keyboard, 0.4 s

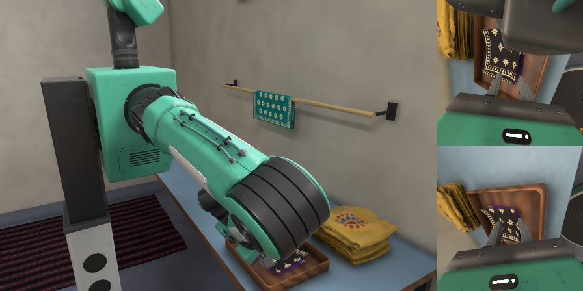R 135 572 693, 45 82 36, -73 57 -37, 36. L 89 571 778, 55 82 15, -74 57 -36, 36. Base. Camera 637, -1 31 95, 100 3 0

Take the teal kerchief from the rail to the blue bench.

R> a6 r7 s3 L> a6 r7 s3
